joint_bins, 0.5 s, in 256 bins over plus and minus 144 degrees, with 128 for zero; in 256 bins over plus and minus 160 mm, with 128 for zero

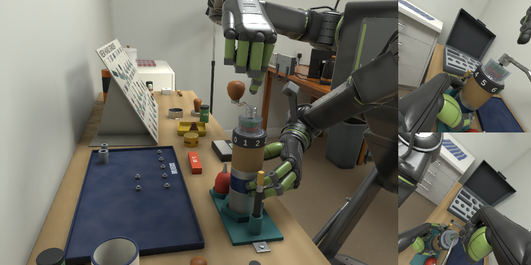R joints 100 21 -83 80 103 -66 -9, 526 23 247, 1 -1 -100, 36 93 -1, 0, tips 21 45 81, 17 48 124, 6 43 75, -10 40 66, -22 39 60. L joints 90 -1 -127 102 31 -109 -144, 520 24 75, 90 -23 -38, -25 -97 0, 47, tips 14 -16 124, 23 -78 125, 6 -79 125, -10 -43 56, -22 -42 50. Torso joints 366. Base. Camera 859 405 350, -49 -80 -35, -86 51 3

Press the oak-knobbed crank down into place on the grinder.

127 129 126 129 128 130 128 0 128 128 128 128 128 128 128 128 128 128 128 128 128 128 128 128 128 128 128 128 128 128 87 128 128 128 128 128 128 128 128 128 128 128 128 128 128 128 128 128 128 128
